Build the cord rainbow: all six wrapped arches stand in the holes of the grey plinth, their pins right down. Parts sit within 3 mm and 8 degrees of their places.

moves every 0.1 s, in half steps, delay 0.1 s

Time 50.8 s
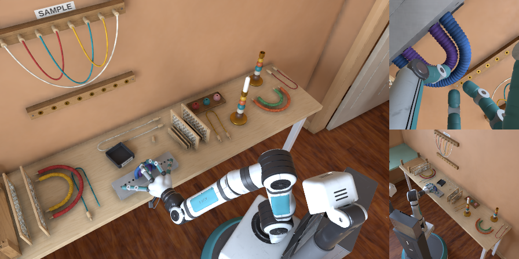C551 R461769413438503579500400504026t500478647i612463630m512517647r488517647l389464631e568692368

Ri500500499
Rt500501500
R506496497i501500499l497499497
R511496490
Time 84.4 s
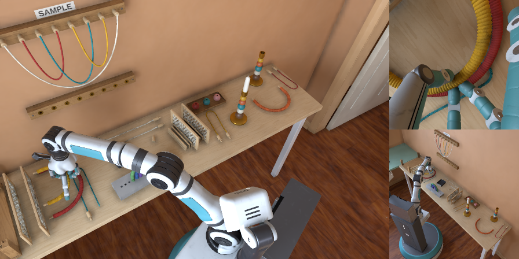C551 R381778406488599499582511556013t500486646i598468641m508512646r492512646l403468641e486712376

R520464513501502504500
R516448510501502506500
R506444501503502508500
R495450493503500508500
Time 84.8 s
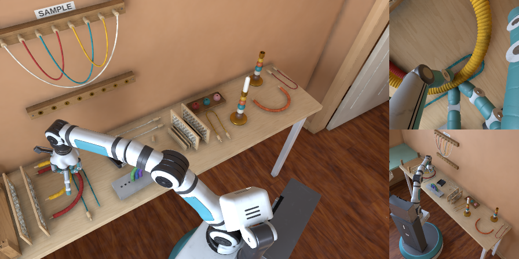C551 R383769408484599500583514555012t500486646i598469641m508512646r492511646l403468641e490708375

R488462489
R487478492500500502500
R491492493500500502500
hold
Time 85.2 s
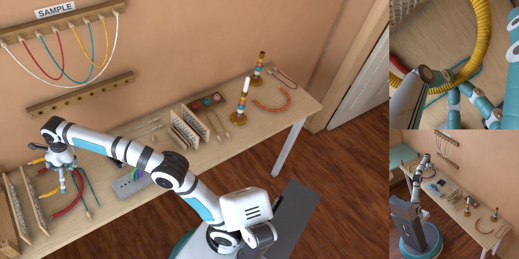C551 R380764406481598501582515555012t500486646i598469641m508512646r492511646l403468641e489709374

hold
hold
B497497500
B490489500
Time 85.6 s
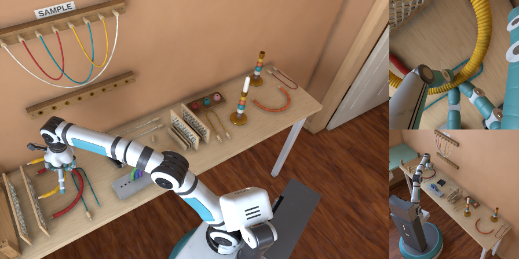C551 R380765406481598501582515555012t500486646i598469641m508512646r492511646l403468641e490709374

B480478500
B471467499
B465461499
B463459499
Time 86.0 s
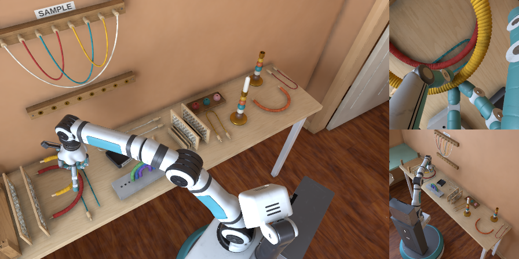C551 R398764410481598501582515555012t500486646i598469641m508512646r492511646l403468641e507708378

B464460499
B469466499
B477475500
B488486500
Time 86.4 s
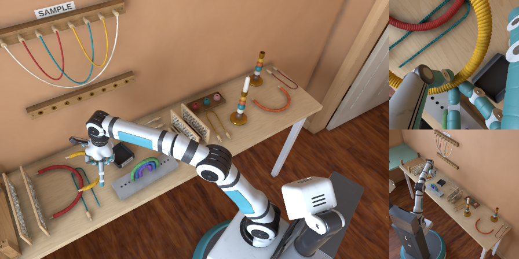C551 R418764414481598501582516555012t500486646i598469641m508512646r492511646l403468641e526709383

hold
hold
Rm498498499r502498499l499500500
hold
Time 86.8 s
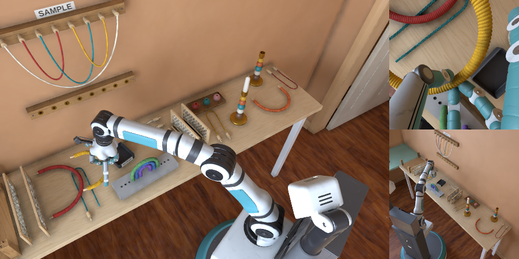C551 R418765415481598501582515555012t500486646i598469641m508512646r492511646l403468641e527709383

hold
hold
hold
hold
R510494499506496499500
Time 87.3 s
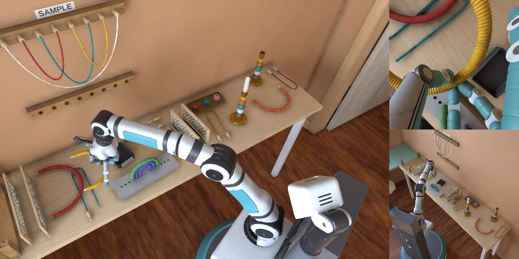C551 R419764415481598501582515555012t500486646i598469641m508511646r492511646l402468641e528709383

R520490495514492498500
R527484490522488495500
R535484487525486492500
R538482485529484492500
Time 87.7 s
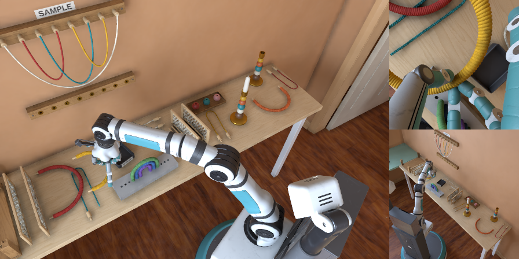C551 R423762414483598512578506562012t500486646i598469641m508511646r492511646l402468641e533704379

R540480486531482492500
R539480487531482492500t499503499r502497498
R539482487533482491500
R539480487533480491500
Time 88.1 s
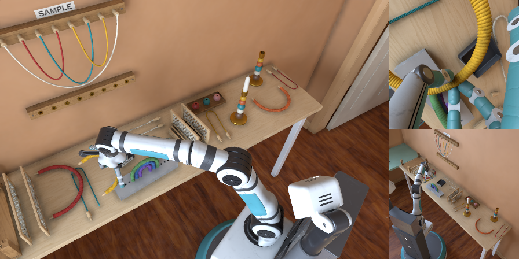C551 R431759411486594532569486571012t500486647i598469641m508511646r492511646l402468641e542699373

R539480487531480492500
R537480487531482492500
R537482487531482492500t499504498
R537482489531482490500
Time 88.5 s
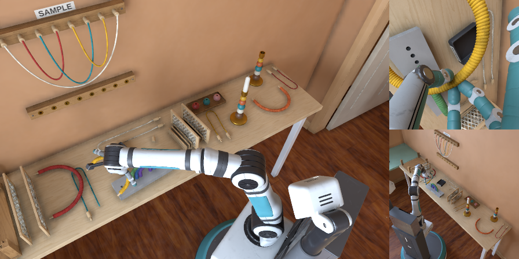C551 R439755409485584552557464574011t500485647i598469641m508511646r492511645l402468641e551694368

R535482489531482490500
R535482489531482492500
R535484489531482492500
R535486491531482492500
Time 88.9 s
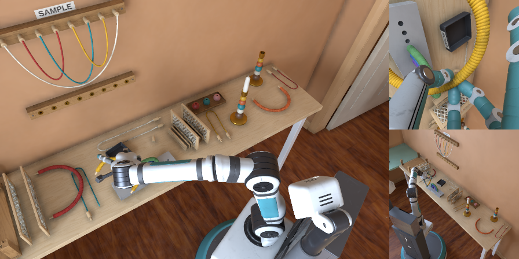C551 R446751407481570569543443570011t500486647i598469641m508511646r492511645l402468641e560692366

R533488491531480492500
R533490493531480492500
R533492493531482492500
R533496493531482492500
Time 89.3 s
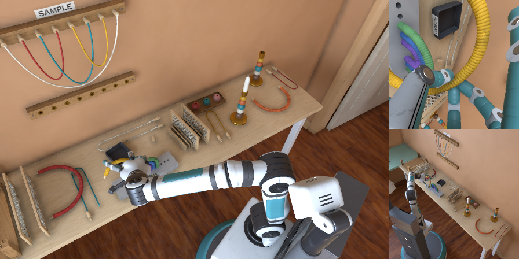C551 R453748406474553580529425559011t500486647i598469641m508511646r492511645l402468641e569690365

R534498495531480492500t499505498m500498499r501498499
R532500498529480494500
R530502500529482494500
R526504500531482494500
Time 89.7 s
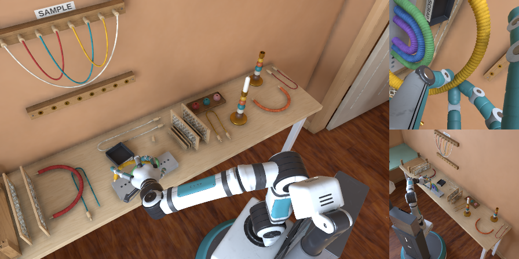C551 R460748405463533587516410541011t500486647i598469641m508511646r492511646l402468641e577690366

R525506503531482494500
R521508505531482494500
R517508508533482493500
R514510510533482493500
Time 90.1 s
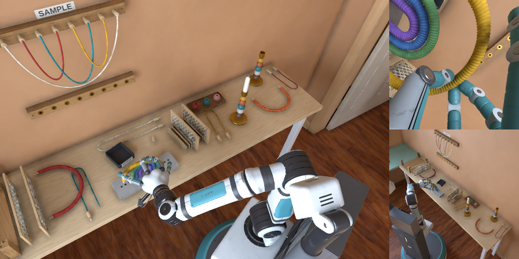C551 R464749406451513586507402519011t500486647i598469641m508511646r492511646l402468641e582689366

R510516511531482494500
R502526514527484494500
R497536519524486497500
R496532515516492498500
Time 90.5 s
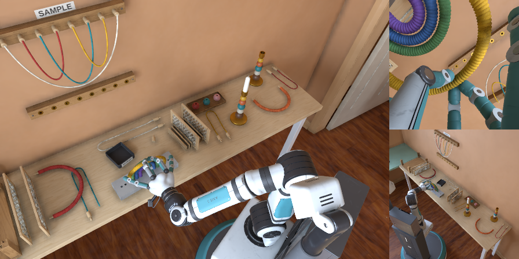C551 R464753408442499581502400500011t500487647i598469641m508511646r492511646l402468641e578689366

R497522510
R499508504500498500500
hold
R502498502
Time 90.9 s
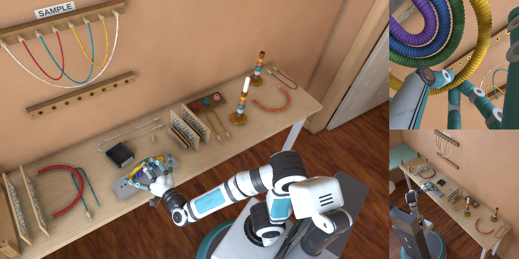C551 R463757410439495579502400496011t500487647i598469641m508511646r492511646l402468641e575690366

hold
hold
hold
R500498502
hold
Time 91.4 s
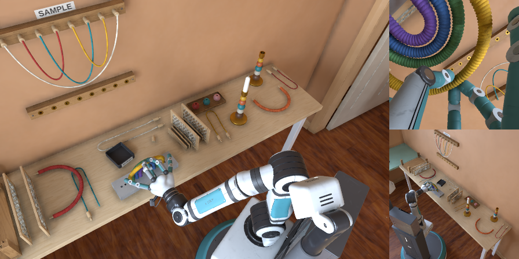C551 R463757410439496579502400496011t500487647i598469641m508511646r492511646l402468641e575690366

Rt499504497m499499499r501497499
hold
hold
hold
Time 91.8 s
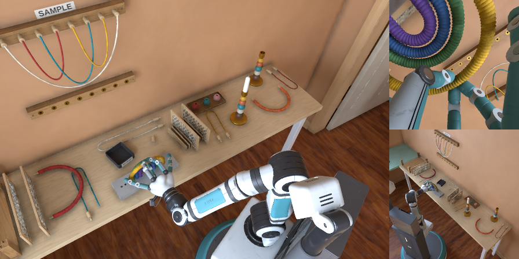C551 R463757410439496579502400496011t500487646i598469641m508512646r492511646l402468641e575690366

R499504504
R495510509502502502500
R494514513
R494514513502502502500
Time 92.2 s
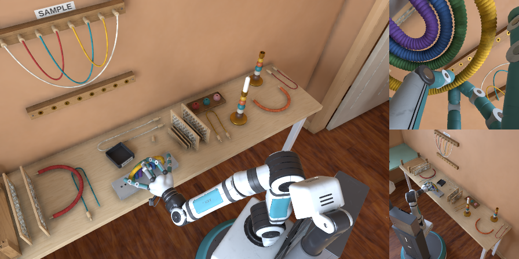C551 R462759411440494580502400495011t500487646i598469641m508512646r492511646l402468641e571690366

R496512513502500502500
R497508508502500502500
R501504506
R500500502
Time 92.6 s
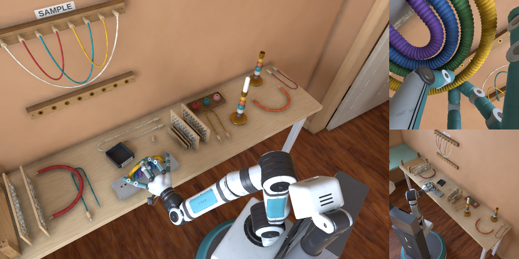C551 R461761413441493580503400493011t500487646i598469641m508512646r492511646l402468641e567691366

Rt499503499m499498499r502497498
hold
hold
R502502502502502502500
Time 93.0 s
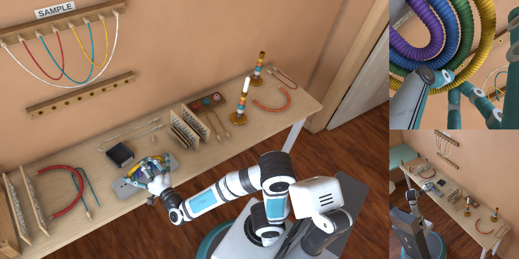C551 R461761413441493580503400493011t500487646i598469641m508512646r492511646l402468641e567691366

R502504502506502503500
R502504500
hold
R502502502
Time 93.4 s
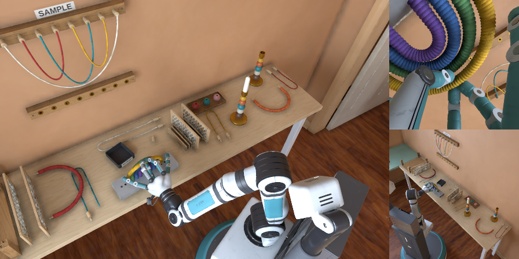C551 R461762413441490580505401490011t500487646i598469641m508512646r492511646l402468641e564691366

R502506502
R502506502
R502506502
R502506502t499502499r502496498
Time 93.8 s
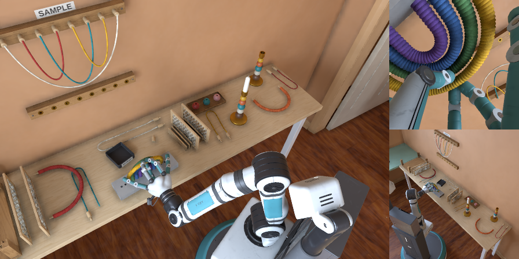C551 R461763413441489580505401490011t500488646i598469641m508512646r492512646l402468641e562691366

Rt499502499
Rt499501499
Rt499501499
R502500502
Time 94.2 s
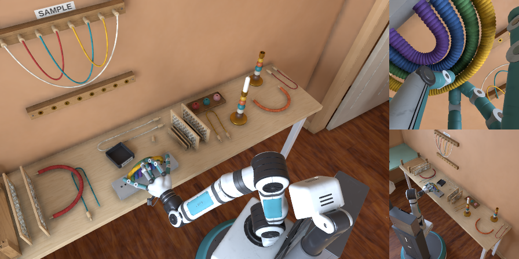C551 R461764413441489580505401490011t500488646i598469641m508512646r492512646l402468641e562691366

R502494502r502495498
R502488502
R502488500t499502499
Rt499503499r502497498
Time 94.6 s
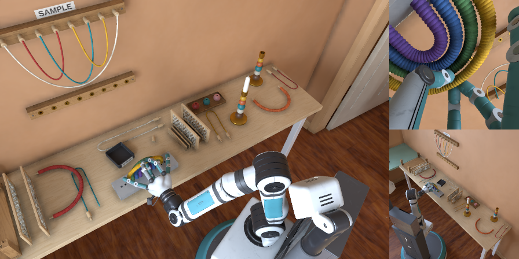C551 R461762413441490580505401490010t500487646i598469641m508511646r493510646l402468641e564691366

hold
Rt499503499
hold
R500498502495500497500
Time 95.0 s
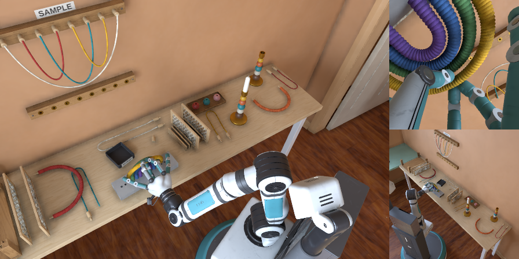C551 R461762413441490580505401490010t500487646i598469641m508511646r493510646l402468641e564691366

R498500500491500495500
R500500500494500497500
hold
R502502500
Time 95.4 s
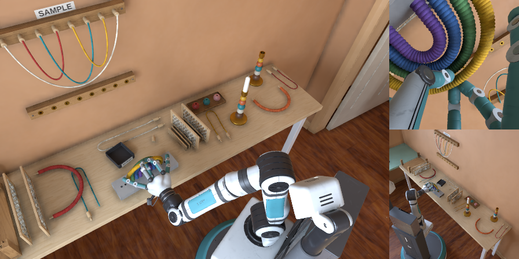C551 R461762413441494581502400494010t500487646i598469641m508511646r493510646l402468641e566691366

R502504500
R500506502
R500506502
Rt499503499
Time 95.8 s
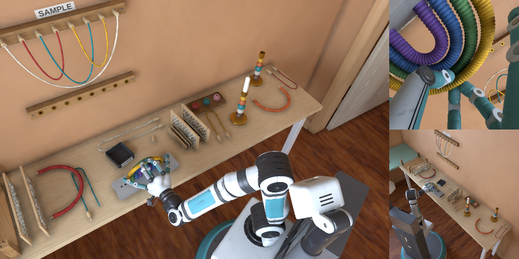C551 R461764413441494581502400494011t500488646i598469641m507512646r492511646l402468641e565691366

R502504500t499502499m499497499
Rt499502499
Rt499502499
Rt499502499
R500500502500496500500t499502499
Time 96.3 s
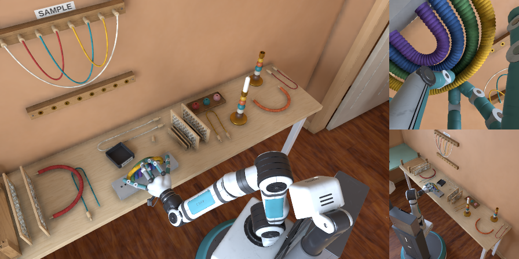C551 R461764413441494581502400494011t500488646i598469641m507512646r492511646l402468641e564691366

R499500504500494500500t499502499
R499500506498494500500t499502499
R501500504498494500500t499502499
R502500500500500500500t499502499
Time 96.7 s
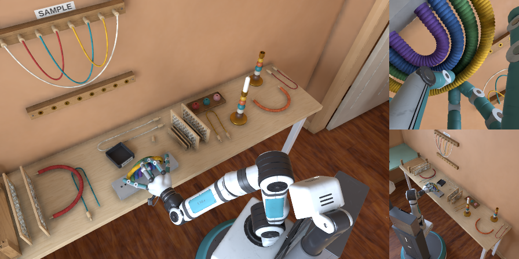C551 R460764414438494578502400495011t500488646i598469641m507512646r492511646l402468641e566691366

R502500498500506500500t499502499
R501500496500508500500t499502499
R503500494500508500500t499502499
R503500494500508500500t499502499
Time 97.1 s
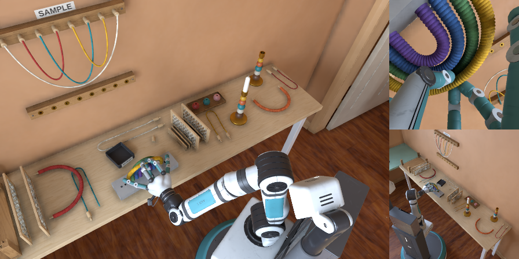C551 R461764413441494581502400494010t500488646i598469641m507512646r492511646l402468641e564691365

R501500496500508500500t499502499
R500500500500502500500
R501500504500496500500
R501500504500494500500t499502499m500497499
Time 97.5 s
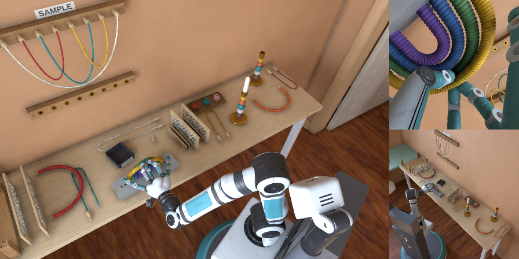C551 R461764413444494583502400494010t500488646i598469641m507512646r492511646l402468641e563691365

R499500504500494500500t499502499
Rt499502499
Rt499502499
Rt499502499
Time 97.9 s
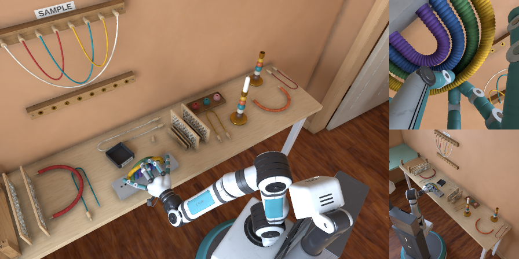C551 R461764413441494581502400494010t500488646i598469641m507512646r492511646l402468641e564691366

Rt499502499
Rt499502499
R502494502t499502499
R502488502t499502499
R502488502t499503498
Rt499503498
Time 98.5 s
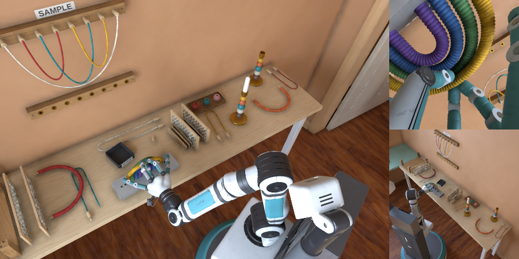C551 R461763413441494581502400494010t500487647i598469641m508511646r493511646l402468641e566691366

Rt499503498
Rt499503498
R502498500500498500500
R504498501498496500500
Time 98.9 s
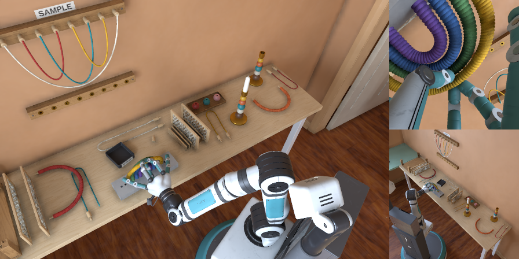C551 R461763413441494581502400494010t500487646i598469641m508511646r493511646l402468641e566691366

R506500503496494501500
R504502501
hold
R500502500
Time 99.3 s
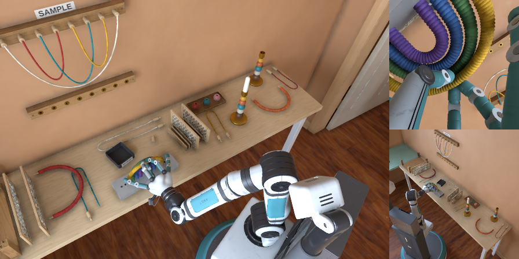C551 R461763413439496579502400496010t500487646i598469641m508511646r493511646l402468641e568690366

R502504502
R502508502
R500510502t499503499m499497498r502496498
Rt499502500
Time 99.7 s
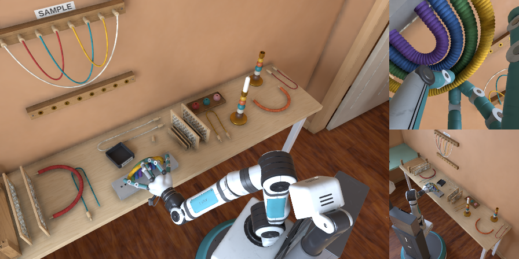C551 R461764413439495579502400496011t500488645i598469641m508512646r493512646l402468641e566691366

Rr501495498
Rm498495498
Rr502494497
R502502502
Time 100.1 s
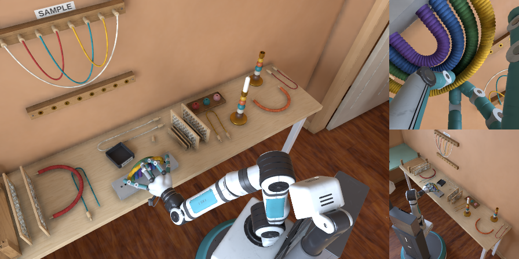C551 R461764413439495579502400496010t500488646i598469641m508512646r493512646l402468641e566691366

R502496502
R504490499
R504490499
Rm498498498r501497498
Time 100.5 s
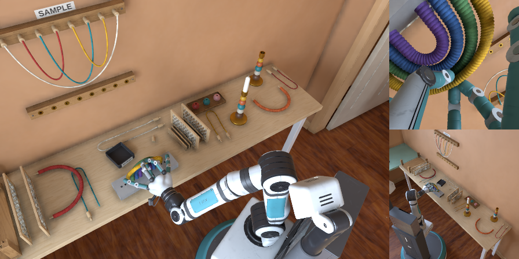C551 R461763413439496579502400496009t500487647i598469641m508510646r493510645l402468641e568690366

Rr501497499
hold
R500496502
R500488502
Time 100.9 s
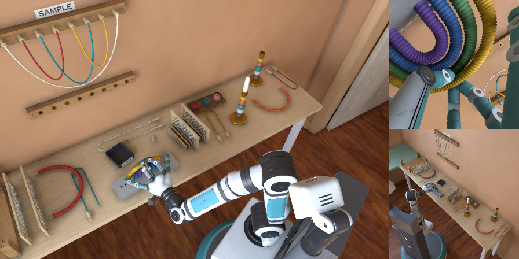C551 R461763413439496579502400496010t500487647i598469641m507511645r492510646l402468641e568690366

R500476502502500502500
R501462504505500503500
R499448506507500505500
R501432508511502509500t499504498m500498499r502497498
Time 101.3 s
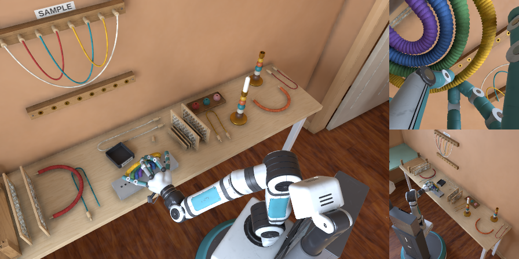C551 R460755414439492579504400493010t500487647i598469641m507511645r492510646l402468641e572690366

R503418510514504510500
R506406511516506512500
R509404509518506512500
R516412502516506510500
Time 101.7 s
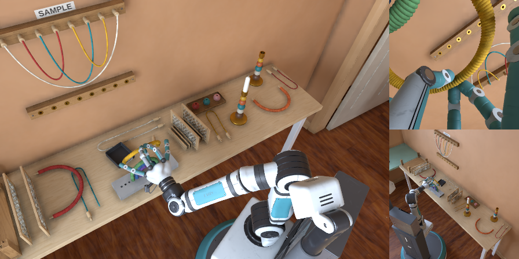C551 R461736416443478579512402481010t500487647i598469641m508511645r493510646l402468641e580689366

R523432491509506509500
R521494477496500499500
R513556466484494488500
R513582460480492485500
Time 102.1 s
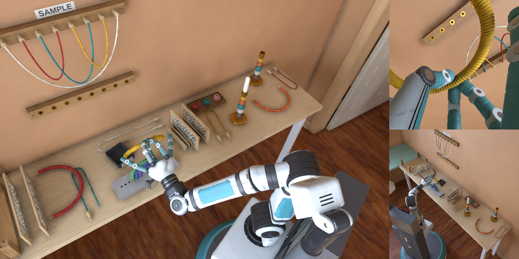C551 R465733411443480580510402483010t500487647i598469641m508511645r493510646l402468641e586690367

R511586462477494483500
R505582479477496483500
R496576501479496483500
R490562518484496488500
